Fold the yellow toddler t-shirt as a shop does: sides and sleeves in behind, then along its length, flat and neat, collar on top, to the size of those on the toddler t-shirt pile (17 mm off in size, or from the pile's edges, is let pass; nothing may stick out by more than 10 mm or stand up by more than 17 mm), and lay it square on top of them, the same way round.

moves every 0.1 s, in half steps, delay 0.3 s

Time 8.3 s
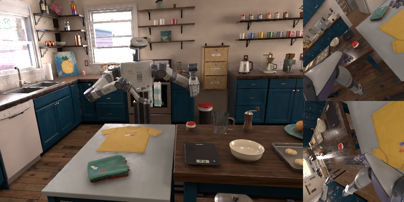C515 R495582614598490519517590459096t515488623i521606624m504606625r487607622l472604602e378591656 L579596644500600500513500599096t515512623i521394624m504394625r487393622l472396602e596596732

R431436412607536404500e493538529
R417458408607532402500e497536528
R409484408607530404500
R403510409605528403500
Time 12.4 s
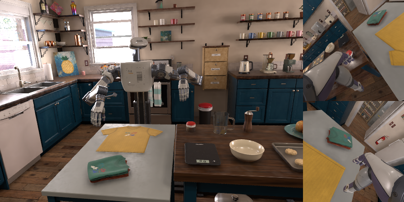C515 R411623580500600500486500401085t515497625i521596627m504600625r488599622l472599605e369603669 L554599629501600501513499599088t515503625i521402626m504400625r488400622l472399604e604582716

R498522489t500500499i500501498m500497500r500497500l500498501 L417512442t500490500i500505500m500505500r500503500l501503501e480346389
R498524489t500510501i500504499r500499500 L419514443t500507499i500497499m500502500
R500524490t500502500i500505498m500497500r500497500l500499500 L419516443t500493500i500505500m500505500r500502500l500501500
R500524490i500500499r500498500 L421516443t500505499i500498499m500501500
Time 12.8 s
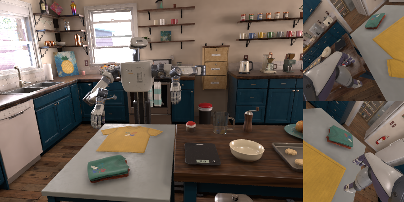C515 R411627579500600500486500401082t515498625i521595627m504596625r488596622l472596607e370604669 L538602618501600500513499599073t515494626i521408626m504403625r488403621l472403606e607557698

R500524490t500498499i500498499m500497500r500497500l500498501 L425518444t500494500i500503500m500503500r500503500l499499500
R498524489i500497499 L429518444498502502500t500505499i500499500
R498526489t500502500i500496500m500497500r500497500l500498501 L432518447t500495500i500505500m500504500r500503500l499499500
R498526489i500495500 L440518450t500503499i500500499m500501500
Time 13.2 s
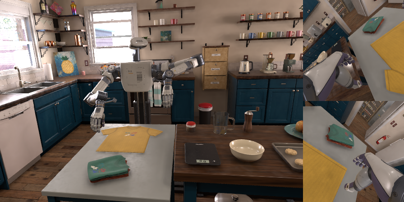C515 R411632576500600500486500401078t515502625i521597626m504593625r488593622l472594607e372605669 L523605607501600501513499599070t515493626i521410626m504407625r488405621l473408608e596534675

R500526490t500507501r500497500l500497501 L446520450t500493500i500505500m500503500r500503500l500502501
R500524490t501518500i500492501m500496500 L450524450t500501499i500501500
R500524490t500501500i500499500m500499500r500497500l500497501 L452530449t500504499i500501500m499500500r500503500l500503501
R500522490t500508499i500493500m500496500 L454538449t500504499i500499500m500501500
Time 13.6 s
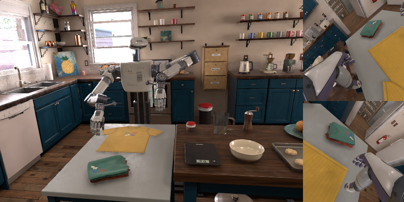C515 R410637574500600500486500401073t515503624i521592625m504590625r488591622l472592608e373606669 L510609597500600500514500599066t515492625i521412625m504410625r488408621l472407608e582527659

R499522492t499494499i500499499r500497500l500498500 L455548447t500501500r500503500l500502501
R497522491t500501500i500501500m500499500 L457556445t500494500i500502500m500502500
R497522491t500495500i501500500m500499500 L462552450t500498500i500501500m500502500e435516456
L479532470t500493500i500503500m500502500e456502476
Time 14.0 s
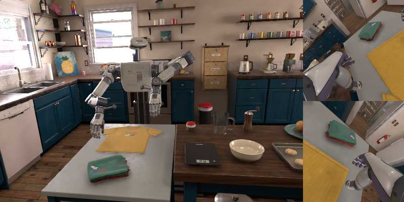C515 R410642572500600500486500401059t515513625i521586626m504587625r488587622l472589609e375607669 L500615587500600500514500599067t515494624i521413626m504411625r488412621l472410609e570527647

R500506498i500498500 Lt500502500i500499500l500498499
L502500500t500502500
Li500499500
hold
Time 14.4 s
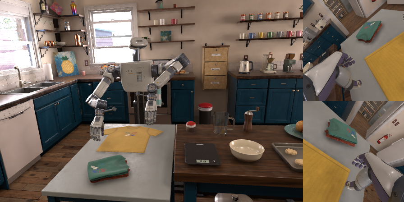C515 R410646571500600500486500401061t515509624i521585625m504586625r488586622l472588609e376608669 L494624579500600500514500599060t515489624i521415626m504414625r488413621l472412610e558531639

L503496505t500499500i500501500m500501500r500501500l500501500
L512488512t500499500
L524476525t500497500r500501500l499499499
L535466533t500492500i500503500m500502500
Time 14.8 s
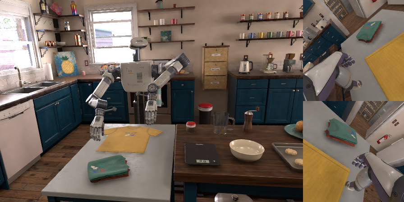C515 R410645571500600500486500401062t515509624i521585626m504585625r488586622l472588609e376608669 L494624579500600500514500599063t515492624i521414626m504414625r488413621l473414610e558531639

L540460540t500497500i500501500m500501500r500501500l499496498
L545456545t500502500i500501500m500501500
L548450551t500503500m500501500r500502500l499497499
L553446554l499497498
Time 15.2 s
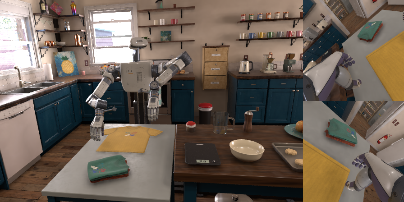C515 R410645571500600500486500401062t515509624i521585626m504585625r488586622l472588609e376608669 L499619584500600499514501599056t515487624i521416626m504416625r488414621l473417611e563528643

L557444557502500500500i500501500m500501500
L558442559m500501500
L558442559t500497500r500501500l499498498
L556444559t500492500i500503500m500502500
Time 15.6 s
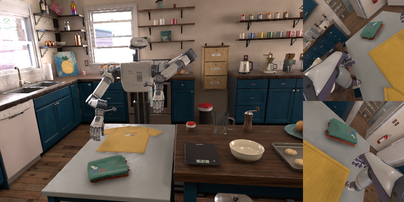C515 R410645571500600500486500401062t515509624i521585626m504585625r488586622l472588609e376608669 L509609594500600499514501599058t515489624i521416626m504416625r488416621l473418611e575523654

L555446555t500497500i500501500m500501500r500502500
L553446552t500502500i500501500m500501500e562542584
L548452549t500503500m500501500l500501500
L543458544i500501500l500501500
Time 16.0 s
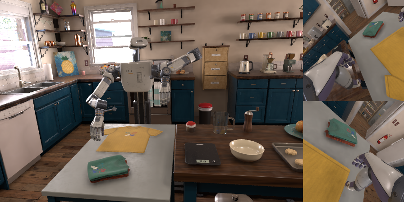C515 R410645571500600500486500401062t515509624i521585626m504585625r488586622l472588609e376608669 L520597606499600500514500599052t515485625i521418626m504418625r488417621l473416609e589522671

R500500500 L536464537m500501500r500501500l500501500
L528472527
L519480518
hold
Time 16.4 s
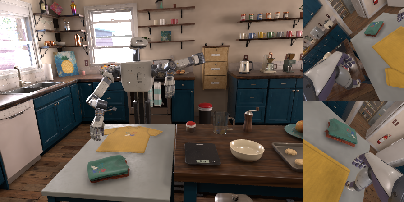C515 R410645571500600500486500401062t515509624i521585626m504585625r488586622l472588609e376608669 L529589614499600500514500599053t515487625i521419626m504419625r488418621l472417609e601532687

L504498503
hold
hold
hold
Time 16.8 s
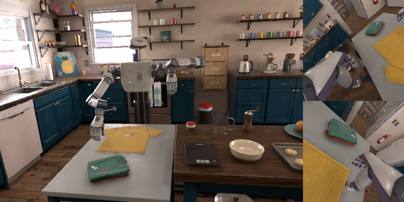C515 R410645571500600500486500401062t515509624i521585626m504585625r488586622l472588609e376608669 L533585618500600500514500599053t515487625i521419626m504419625r488419621l472417609e604539692

L502500498
L511500494500496502500
L522500490498492502500
L535502486497488504500
L544504482497486506500e511544518
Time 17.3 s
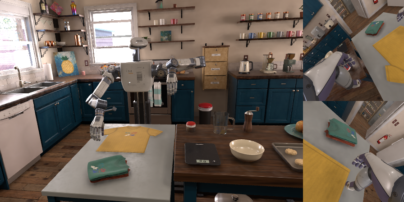C515 R410645571500600500486500401062t515509624i521585626m504585625r488586622l472588609e376608669 L533585618500600500514500599053t515487625i521419626m504419625r488419621l472417609e604539692

L553508477497482508500e511552520
L557514476497480508500
L558522472498478510500
Re500500498 L552534471500478512500e499590504
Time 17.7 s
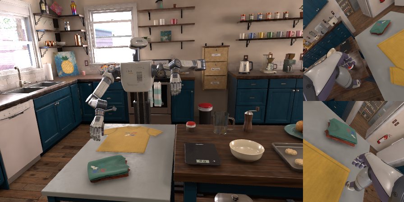C515 R410645571500600500486500401062t515509624i521585626m504585625r488586622l472588609e376608669 L540585615497600498506502600053t515487625i521419626m504419625r488419621l472417609e606546695

L541542467500480512500e493602495
L523548464502484513500e484608479
L505554460506488513500e474602467
L482558456506492513500e462604452
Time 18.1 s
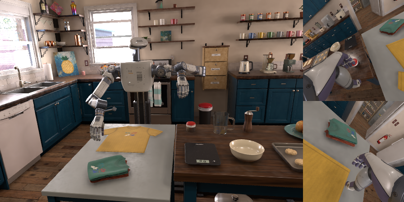C515 R410645571500600500486500401062t515509624i521585626m504585625r488586622l472588609e376608669 L551590609489599496491503600053t515487625i521419626m504419625r488419621l472417609e607560697

L458556450506498509500e449596434
L435550445507504507500e439586420
L413538443507508505500e431570410
L394528444506512501500e422556403
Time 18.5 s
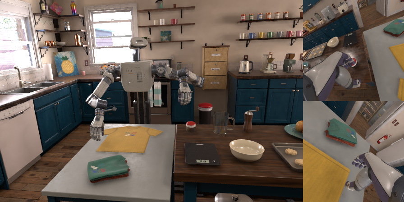C515 R410645571500600500486500401062t515509624i521585626m504585625r488586622l472588609e376608669 L551599603481598498484499599053t515487625i521419626m504419625r488419621l472417609e602581691

L382514446503516496500
L377500451499518492500
L374488457498520489500
L376478465496520487500
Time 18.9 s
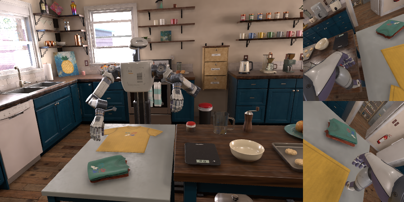C515 R410645571500600500486500401062t515509624i521585626m504585625r488586622l472588609e376608669 L535608592478597504488493599053t515487625i521419626m504419625r488419621l472417609e588596674

L385472473495518485500e421482423
L396468479493516484500e429474434
L409466486492514486500e437470444
L425470490492512488500
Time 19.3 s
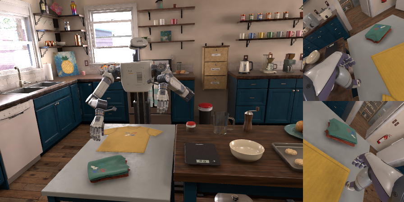C515 R410645571500600500486500401062t515509624i521585626m504585625r488586622l472588609e376608669 L508605583487599506503494600053t515487625i521419626m504419625r488419621l472417609e571598655

L442476494494510489500
L458482496496508491500
L474488497
hold
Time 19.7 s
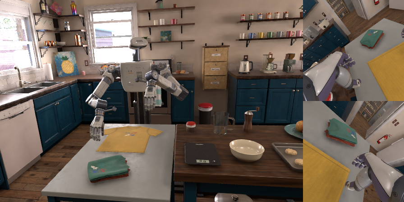C515 R410645571500600500486500401062t515509624i521585626m504585625r488586622l472588609e376608669 L493600580496600502511498599053t515487625i521419626m504419625r488419621l472417609e557593643

L498498500500500500500
L502500500
hold
hold
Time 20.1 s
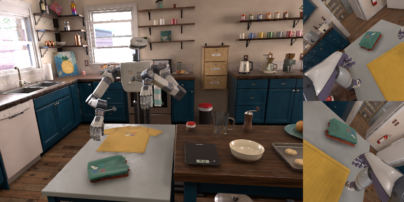C515 R410645571500600500486500401062t515509624i521585626m504585625r488586622l472588609e376608669 L487597579500600500514500599053t515487625i521419626m504419625r488419621l472417609e552591640

R500502500l500499500 L499512496m500501500
R500504498t500501500r500499500l500498500 L496524491t500499500l500501500
R500508498t500505500i500498500m500499500 L494540487i500501500
R501510496t500501500i501500500m499500500r500498500 L491548482r500501500
R500510498t500507500i500496500m500498500 L492558478
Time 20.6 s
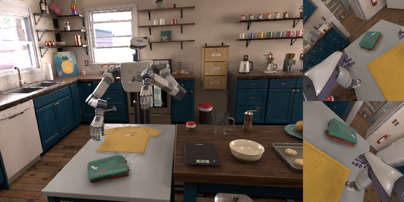C515 R410645571500600500486500401062t515509624i521585626m504585625r488586622l472588609e376608669 L487598579500600500514500599053t515487625i521419626m504419625r488419621l472417609e552591640

R501510496t499500500i500498500m500497500r500498500l500499500 L490564476t500499500i500501500m500501500
R501512496t500505500i500498500m500498500 L489570474
R503514496t500499500r500498500l500498500 L487574471e490520508
R501514496t500499500m500499500 L487580471
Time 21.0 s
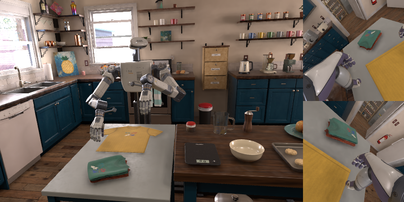C515 R410647570500600500486500401058t515512624i521584626m504585625r488584622l472586609e376608669 L485607576500600500514500599051t515486625i521420626m504420625r488420622l472418609e551595642

R501516496t500499500 L489582470r499501500l500501500
R500516498t500499500i500499500m500498500 L487582471
R500516498t500501500m500499500r500499500l500499500 L487580471r500501500
R501516496t500505500i500497500m500499500 L489580472
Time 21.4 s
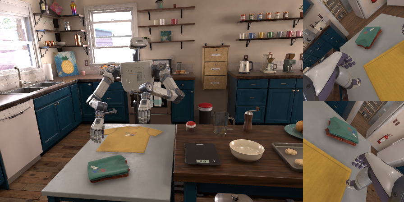C515 R410649570500600500486500401054t515514624i521582626m504583625r488582622l472584609e377609669 L483621570500600501514499599050t515486625i521421626m504421625r488420622l472418609e549599643

R501516496t501500500i500499500r500498500l500498500 L489578472t500499500i500501500m500501500
R503516496t500506500i500497500m500497500 L490572476
R500516498t500500499i500499500m500499500r500498500 L489568480r500501500l500501500
R500514498t500505500i500497500m500499500 L493560482498500500500
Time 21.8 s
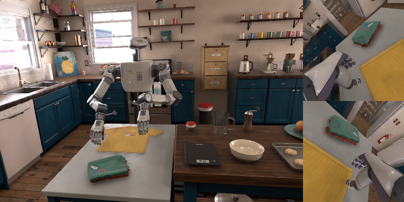C515 R410653569500600500486500401052t515514625i521581626m504581625r488581622l472583609e378609669 L480637565500600501514499599050t515485625i521421626m504421625r488421622l472419609e544604645

R500514498t500499500i500499500r500498500l500499500 L493554484t500499500i500501500m500501500
R500514498t500498500m500498500 L496544487
R500514500 L496536491
R500514500 L499526496e496502499
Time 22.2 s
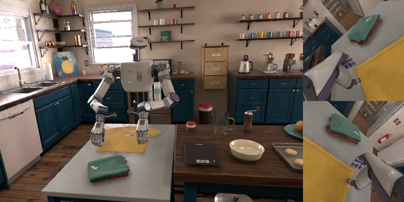C515 R411656569500600500486500401047t515517624i521578626m504580625r488579622l472582609e380610669 L478651560500600501514499599048t515485625i521422626m504422625r488421622l472419609e539607646

R500514500 L500522500
R500516500 L500516500
R500514500 L500516500
R500516500 L500514500
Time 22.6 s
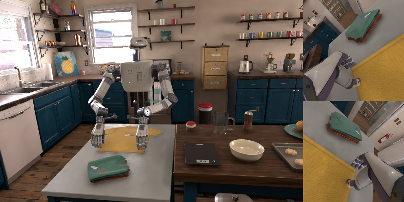C515 R411658568500600500486500401047t515516624i521578626m504578625r488578622l472581609e380611669 L478659558500600500514500599047t515484625i521422626m504423625r488422622l472420609e536608646

R500514500 L500512500
R500512500e498498500 L500508500
R500508500 L500506500
L500504500
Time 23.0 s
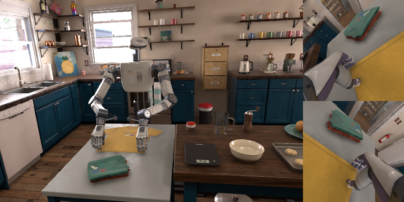C515 R411661568500600500486500401047t515516624i521578626m504578625r488578622l472581609e381612669 L478662558500600500514500599047t515484625i521422626m504423625r488422622l472420609e535609646

R500502500
hold
hold
R500502500 L500502500m500499500
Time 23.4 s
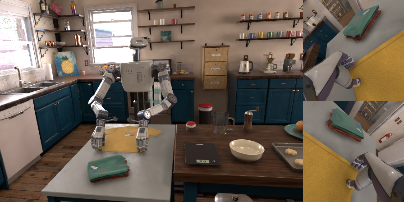C515 R411663568500600500486500401047t515516624i521578626m504578625r488578622l472581609e381611669 L478663558500600500514500599047t515484625i521422626m504423625r488422622l472420609e535609646

L500504500
R500504500 L500506500
R500504500
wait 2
Li501500499
Ri500499500r499497500l500496500 Lt500499500i501501500r500505500l500505500
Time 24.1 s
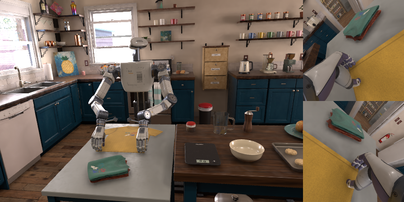C515 R411664568500600500486500401047t515516624i521578626m504578625r488578622l472581609e381612669 L478664558500600500514500599047t515484625i521422626m504422625r488422622l472420609e535609646

Rt500509499i500495499m500497499r499494500l500493500 Lt500491499i500505500m500502500r500506500l500506500
Rt501519497i500490498m500495499 Lt501483497i499509499m500504499
Rt502525495i499487498m500493499r500496500 Lt502477495i499513498m500507499r500503500l500503500
Rt502520495i499488498m500493499r500496500l500496500 Lt501483496m500507499r500504500l500504500
Rt501508498i500493499m500494499r500494500l500495500 Lt500494499m500505500r500505500l500505500
Rt499499501i500497500m500496500l501494500 Lt499502501i500502500m500503500r500505500l500505500
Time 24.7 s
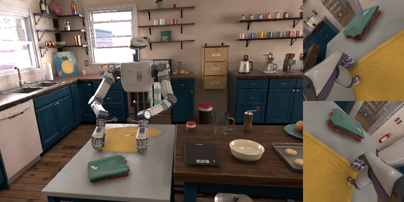C515 R411664568500600500486500401030t516528623i521571624m504574624r487573622l472574609e381612669 L478664558500600500514500599031t516473623i521428625m504425625r488427622l472425609e535609646

Rt499493503i500502501m500499501r500498500l501498500 Lt499506503i500499501m500501501r500502500l500502500
Rt499487504i500506502m500502501r500503500l500502500 Lt499511503i501496502m500498501r500498500l500498500
Rt499485504i500508502m500504501r500505500l500505500 Lt499513503i501494502m500497501r500495500l500495500
Rt499488502i501507501m500504501 Li501494501
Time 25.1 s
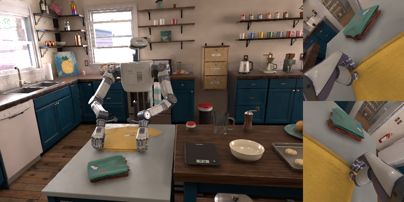C515 R411664568500600500486500401010t517539620i521562623m504567624r487567622l472569609e381612669 L478664558500600500514500599015t516463621i520435624m504431624r488433622l472431609e535609646

Ri501506501m500503501 Lt500508501i500494501m500497501
Rt500496501m500502501 Lt500506501i500494501
Rt500497501
Rt500501500i500501500r500496500l500496500 Lt501500500i500498500m500499500r500505500l501504500
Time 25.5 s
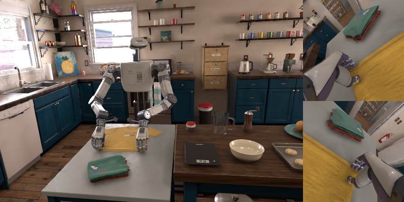C515 R411664568500600500486500401031t515525624i521570625m504571625r487571622l473573609e381612669 L478664558500600500514500599029t515475624i521432625m504430625r488428622l472426609e535609646

Rt500508498i500496499m500498499r500494500l500494500 Lt500499500i501500500m500501500r500502500l501502500
Rt501514497i499493499m500496499 Lt500497499i500501500m499500500r500504500l500505500
Rt501515497i499491499m500495499 Lt500493499i500503500m500501500r500504500l500504500
Rr500498500 Lt501487498i500506499m500502500
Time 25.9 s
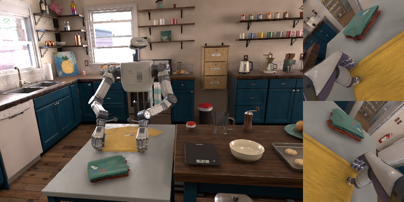C515 R411664568500600500486500401033t515523625i521571625m504572626r487570622l472571609e381612669 L478664558500600500514500599033t515478625i521430625m504429625r488430622l472428609e535609646

Rt500503500m500497500r500497500l500497500 Lt501486497i500507498m500503499
Rt500499501r500497500 Lt501487496i500508498m500504499r500502500l500502500
Rt499496501i500501500r500499500l500499500 Lt501490497i499507499m500504499r500503500l500503500
Rt499492502i501503501m500502501r500501500l500501500 Lt500492498m500504500
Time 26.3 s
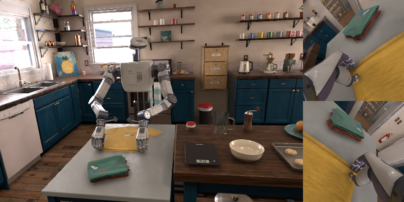C515 R411664568500600500486500401011t516538621i520563624m504567624r487565622l473567609e381612669 L478664558500600500514500599022t516469623i521434625m504431625r488435622l472432609e535609646

Rt499492502m500499501r500502500l500502500 Lt501489496i500507498m500505499r500502500l500502500
Rt500496502i500500501m500497501r501500500l500500501 L500502500t501488495i500508497m500505499r500502500l500503500
Rt501508498i500497499m500498499r500497500l500497500 Lt501490496i500508498m500505499r500503500l500503500
Rt502520494i499491497m500496498r500495500l500495500 Lt500493497i500507498m500502500l500503500
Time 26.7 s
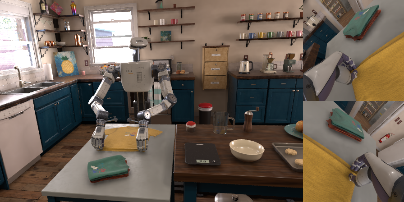C515 R411664568500600500486500401017t515533623i521564625m504566625r487564622l472566609e381612669 L478664558500600500514500599003t516457620i520441624m504436624r488437622l472435609e535609646

Rt502521493i500490497m500496498 L500502500t500495499i500506499r500503500l500502500
Rt501515494i500492498m500496499 Lt500494498i500507498m500502500l500502500
Rt502515493i500490497m500495499r500498500l500498500 Lt500493498r500502500l500502500
Rt502519490i499487495m500495498 Lt501490496i499509497m500503499
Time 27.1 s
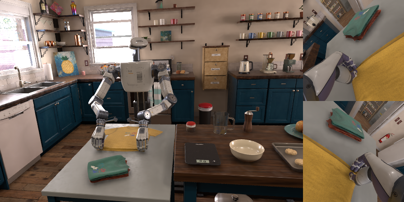C515 R411664568500600500486500401003t516543621i521559623m504562624r487561622l472563609e381612669 L478664558500600500514500599000t517456620i521441624m504440623r488440622l472438609e535609646

Rt503522488i499485494m500494498r500498500l500498500 Lt502482491i499514495m500505498r500501500
Rt503526486i499482493m500493498 Lt502477488i499517494m500507498r500501500l500501500
Rt504528483i499480492m501492497r500498500l500498500 Lt503472484i499520492m501508497
Rt504529482i498479491m501492497 Lt504471482i499521491m501508497r500502500l500502500
Rt504530482i498478491m501491497r500498500l500498500 Lt504470481i499523490m501509496r500502500l500502500
Lt504470481r500502500
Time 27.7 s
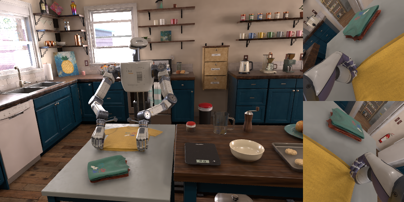C515 R411664568500600500486500401000t516546621i522560624m504558623r487558622l472560609e381612669 L478664558500600500514500599000t517455621i521441625m504442623r488443622l472441609e535609646

Ri504476490m500491496r500498500l500498500 Lr500502500l500502500
Rt506530481r500498500 Lt503469481i498524490m500508497
Ri501475490m500490496
Rt505530481i501475489m501491496l500499500 Lt503469481
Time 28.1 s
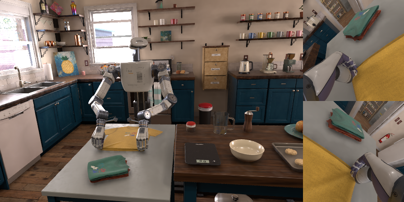C515 R411664568500600500486500401000t515547621i518561625m504557624r487556622l472557609e381612669 L478664558500600500514500599000t518455621i521441625m505444623r488445622l472443609e535609646

Ri499475489m501491496r500499500 Lt502469481i495525489m500506498r500502500l501501500
Rt505529481i497475489m501490495l501498500 Ll501502500
Rr500499500
R500506498 Lt503468480i497527488m501506497r500501500l500502500
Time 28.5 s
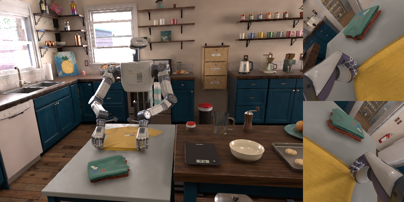C515 R411664568500600500486500401000t516549620i522559625m504556624r487554622l472556609e381612669 L478664558500600500514500599000t519453621i525441626m504448622r488446622l472444609e535609646

R500506498t505529481i496477489r500499500
Lr500501500
Rm501489495
Li498528487
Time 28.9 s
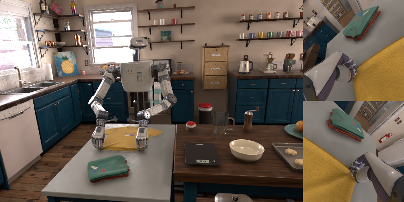C515 R411664568500600500486500401000t516549620i524557625m504557624r487553622l473554609e381612669 L477663559500600500514501599000t517453621i521440626m504448622r488448622l473447609e535609646

hold
R498502500t506530481 L502504498
R498496500 L500496500m500507497
R498486500i498476489 L500488500
R498476500 L502478500
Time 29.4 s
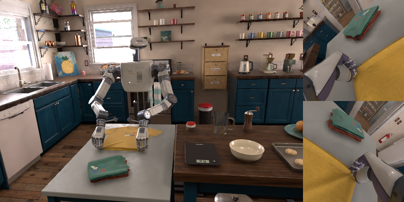C515 R411664568500600500486500401000t514549620i522557625m503557624r487552622l473554609e381612669 L478663558500600499514501599000t518453621i523440626m504448623r488449622l472447609e535609646

R498468500r500499500l500499500 L502468500t503468479
R498464500 L502464500
R498462500 L502462500
R500462500 L500462500
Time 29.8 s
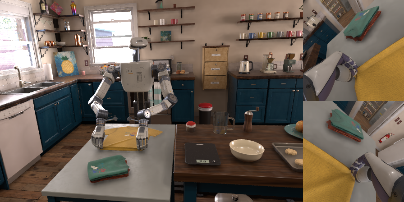C515 R411662568500600500486500401000t514550620i521558626m503557625r487552622l473554609e380611669 L478662559500600500514500599000t518453621i523440626m504449623r488449622l472447609e536609646

R500460500 L500460502
R502456502 L500456502
R500450502498500500500 L502450502498500500500
R500444502 L502446502
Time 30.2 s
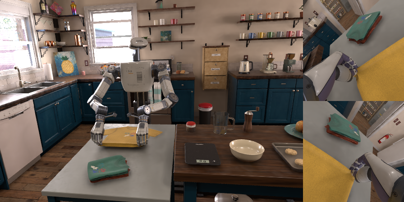C515 R410654568500600500486500401000t514550620i521558626m503557625r487551622l473553609e379610668 L478654559500600500514500599000t518453621i523440626m504449623r488449622l472447609e537607645

R500438502496500501500 L500440502496500501500e516480491
R500434502496500501500 L500434502496500501500
R501432504494500501500 L501430504494500501500
R501430504494500501500e483478493 L501430504494500501500
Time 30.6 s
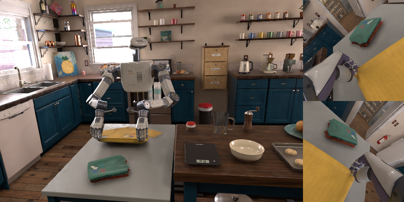C515 R411646569500600499486499401000t514550620i521558626m503557625r487551622l473553609e377607668 L478646559500600499514501599000t518453621i523440626m504449623r488449622l472447609e539605644

R501430504494500501500 L501430504494500501500
R499432504494500501500 L499430504494500501500
R501432504494500501500 L499432504494500501500
R499436504494500501500i498475488 L500436502494500501500
